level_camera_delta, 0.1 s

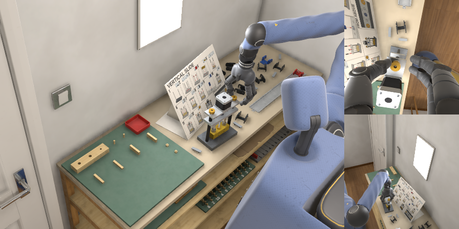R 372 1260 1484, -1 100 0, 76 1 -65, 45, tips 0 -37 178, 15 30 178, -15 31 178. Base. Camera 2334, 4 68 73, 100 -6 0

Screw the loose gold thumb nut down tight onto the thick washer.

R503500510500500499492t500509498i500500500m500500500 B500500500
